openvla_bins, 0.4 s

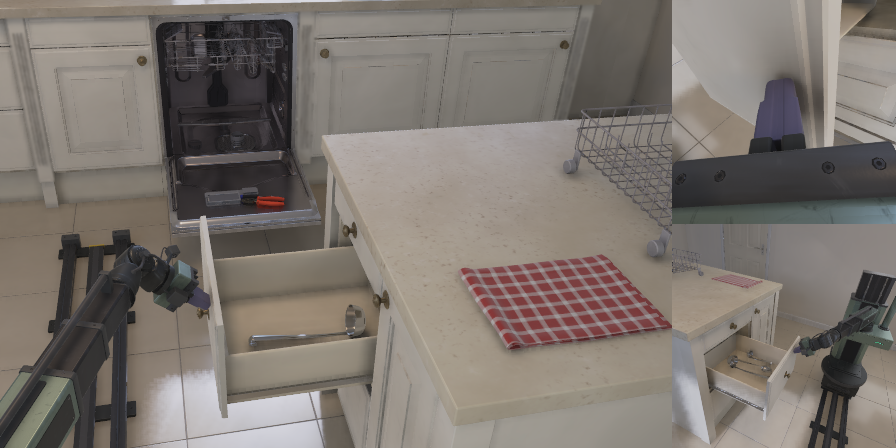R -298 173 1612, 71 47 52, 66 -70 -28, 0. Base. Camera 1274, 5 -84 -55

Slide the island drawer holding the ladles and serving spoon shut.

178 124 139 128 128 128 0 128 128 128
